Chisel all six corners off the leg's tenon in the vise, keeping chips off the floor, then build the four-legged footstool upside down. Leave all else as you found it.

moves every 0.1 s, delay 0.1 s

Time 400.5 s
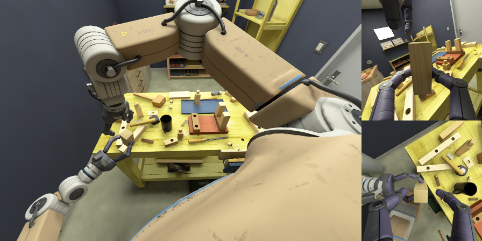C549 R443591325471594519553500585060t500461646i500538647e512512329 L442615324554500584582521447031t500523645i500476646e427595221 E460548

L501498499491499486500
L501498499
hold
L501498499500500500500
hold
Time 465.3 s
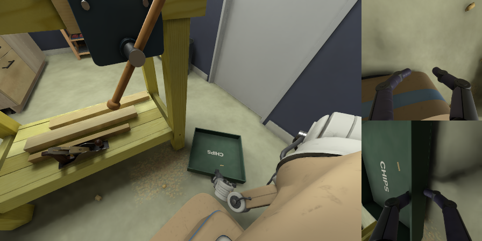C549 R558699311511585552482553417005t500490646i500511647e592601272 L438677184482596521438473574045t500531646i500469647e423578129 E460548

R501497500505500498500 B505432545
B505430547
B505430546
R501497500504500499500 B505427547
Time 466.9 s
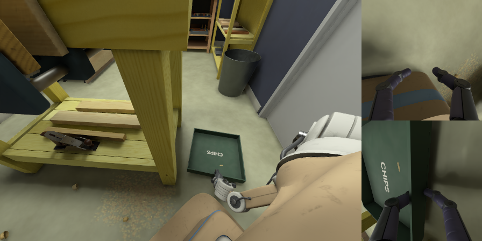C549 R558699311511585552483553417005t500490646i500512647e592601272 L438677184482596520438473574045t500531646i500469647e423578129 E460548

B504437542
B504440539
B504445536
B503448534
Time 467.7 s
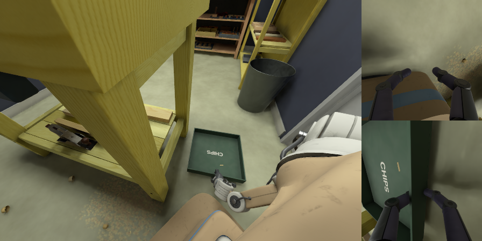C549 R558699311511585552483553417005t500490646i500512647e592601272 L438677184482596520438473574045t500531646i500469647e422578128 E460548

B502469520
B501475516
B501479514
B500485510
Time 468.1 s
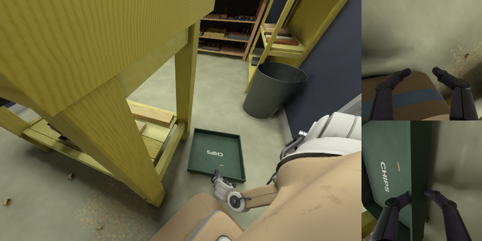C549 R558699311511585552483553417005t500490646i500512647e592601272 L438677183482596520438473574045t500531646i500469647e423578128 E460548

B500490507
B500495503
hold
hold
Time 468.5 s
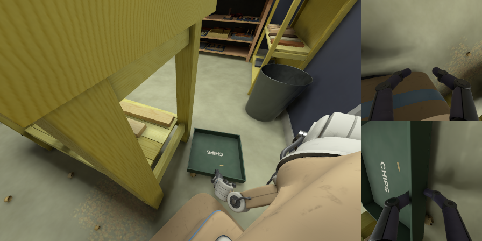C549 R558699311511585552483553417005t500490646i500512647e592601272 L438677184482596520438473574045t500531646i500469647e423578128 E460548

hold
R503497505505501499500
R507497512505502499500
R510497519505503499500
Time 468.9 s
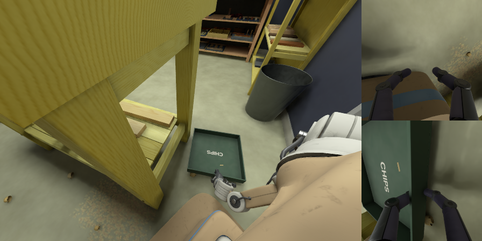C549 R559699312512585552483553417005t500490646i500512647e592601272 L438677184482596520438473574045t500531646i500469647e423578129 E460548

R512497523505504500500
R513498524504504500500
R513498524504504499500
R514497524505504499500
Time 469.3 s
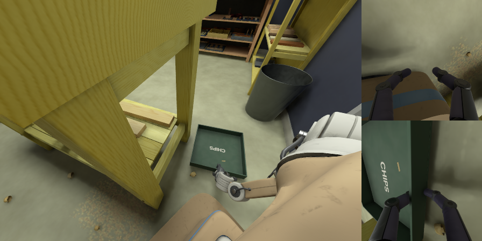C549 R563699321514585551478553418005t500490646i500512647e594599276 L438677184482596520438473574045t500531646i500469647e423578128 E460548

R513497524505504499500
R513497524505504499500
R513497524505503499500
R513497525505503499500
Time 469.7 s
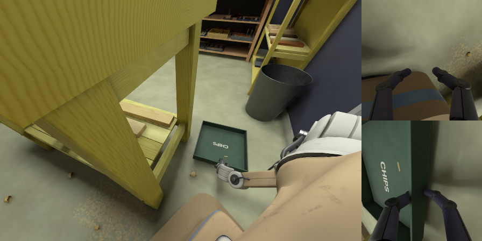C549 R569700331517585551473553420005t500490646i500512647e595598279 L438677184482596520438473574045t500531646i500469647e423578128 E460548

R512498523504504499500
R512499523504504499500
R511501520504503499500
R507505513
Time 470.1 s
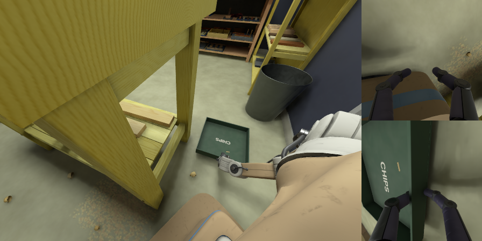C549 R574701341519585550469553421005t500490646i500512647e594598284 L438677183482596520438473574045t500531646i500469647e423577128 E460548

R503509506503501499500
R500510502
R500509500502500499500
R501504500501500499500
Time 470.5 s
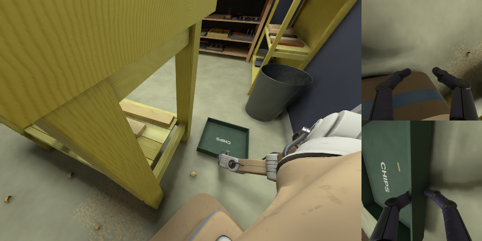C549 R576706345519586548467551421005t500490646i500512647e589599286 L438677183482596520438473574045t500531646i500469647e423577128 E460548

R500499500500500500500
R501497501499500500500
R501498500499500501500
R500498500499500501500
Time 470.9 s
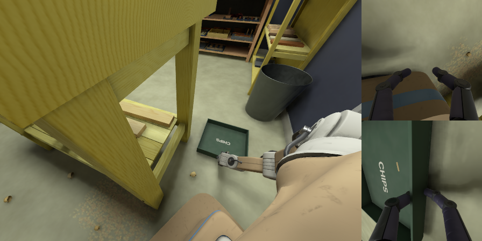C549 R576708345517589543466546418004t500491645i500512647e587599288 L438677183482596520438473574045t500531646i500469647e423578128 E460548

R500498500499500500500
hold
Rt500525484i500463479
hold
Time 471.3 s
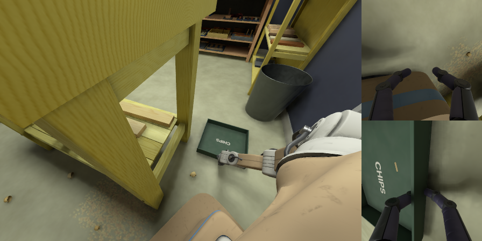C549 R576708345516591539465542416003t500492645i500511648e588599289 L438677183482596520438473574045t500531646i500469647e423578128 E460548

hold
R500500500498500500500t500514493i500480491
R500502500t500501500i500499500
Rt500498500i500502500
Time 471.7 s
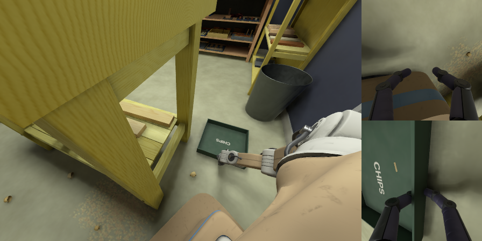C549 R576709345516592537465540415003t500492645i500511648e587599290 L438677184482596520438473574045t500531646i500469647e423578128 E460548

R500497500t500496500i500505500
R500490500t500489500i500510499
R500483499t500485500i500513498
R501476499t500490501i500509499
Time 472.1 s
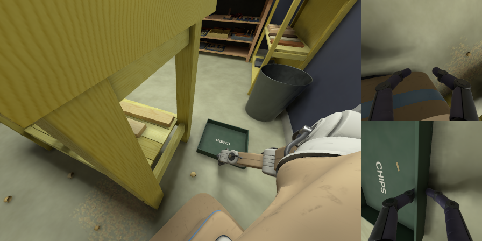C549 R576707345516591538465541416017t500484645i500518647e588599290 L438677184482596520438473574045t500531646i500469647e423578129 E460548

R500471500i500504499e526490494
R500469499e524489494
R499468498i500499500e523487495
R497465491i500499500e523486493
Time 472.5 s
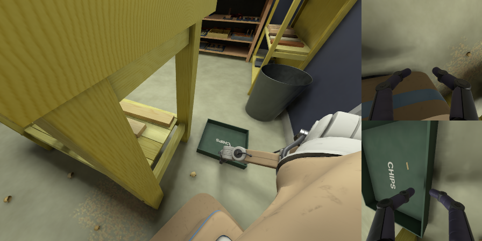C549 R576695345516591538465541416031t500477646i500524646e599594288 L438677184482596520438473574045t500531646i500469647e423578129 E460548

R493465483
R490464476
R489466473
R491473477
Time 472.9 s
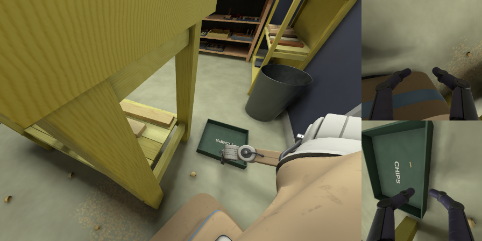C549 R573680337516591538466541416030t500477646i500523646e608588284 L438677184482596520438473574045t500531646i500469647e423578129 E460548

R493480483
R497490491
R499496496
hold
